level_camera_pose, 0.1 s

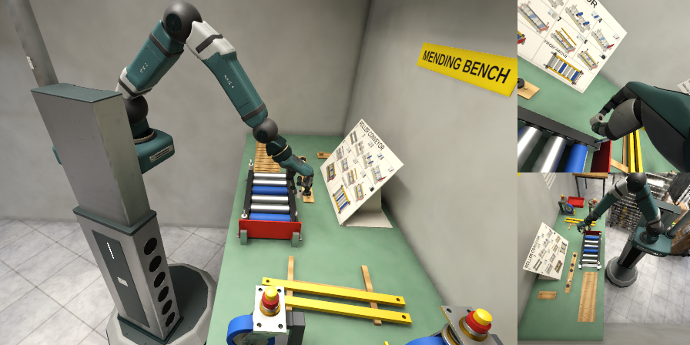R 146 495 704, 3 100 -1, 96 -3 -27, 6, tips 15 33 124, 16 63 125, 7 45 64. Base. Camera 654, 1 52 86, 100 -2 0
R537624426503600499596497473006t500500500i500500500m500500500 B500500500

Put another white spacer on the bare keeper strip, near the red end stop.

R534623415503600499594497466000t501507498i501494498
